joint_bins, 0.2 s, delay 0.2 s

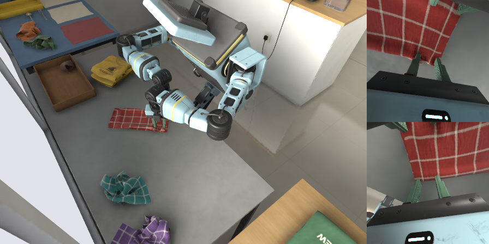R joints 125 7 -93 106 91 -88 48, 400 39 31, 1 -2 -100, 77 -64 2, 36. L joints 121 33 -88 109 89 -92 -54, 477 119 33, -1 0 -100, -77 64 1, 36. Torso joints 311. Base. Camera 845 805 954, -39 -52 -76, -80 60 0

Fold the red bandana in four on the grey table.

126 127 127 127 126 129 128 83 126 128 127 129 126 129 128 83 128 128 128 128
